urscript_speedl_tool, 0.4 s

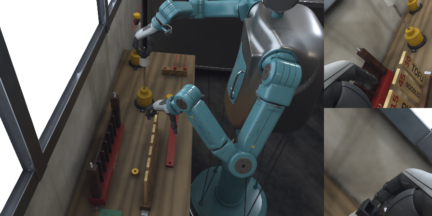R -51 763 1190, 1 100 0, -100 1 6, 19, tips 15 29 125, 21 63 125, 4 62 125. L 35 837 828, 0 100 0, 76 0 -65, 96, tips 15 12 123, 21 -106 124, 4 -106 125. Base. Camera 1065, 3 68 74, 100 -4 0

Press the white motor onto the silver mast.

speedl(in_tool([0.000, -0.001, 0.008, 0.00, -0.01, -0.05]), a=5) # right
rq_move(244) # right
set_thumb([0.000, 0.000, 0.000]) # right
set_index([0.000, 0.000, 0.000]) # right
set_middle([0.000, 0.000, 0.000]) # right
speedl(in_tool([0.000, 0.000, 0.000, 0.00, 0.00, 0.00]), a=5) # left
rq_move(0) # left
set_thumb([0.000, 0.000, 0.000]) # left
set_index([0.000, 0.000, 0.000]) # left
set_middle([0.000, 0.000, 0.000]) # left
set_base([0.000, 0.000, 0.000])
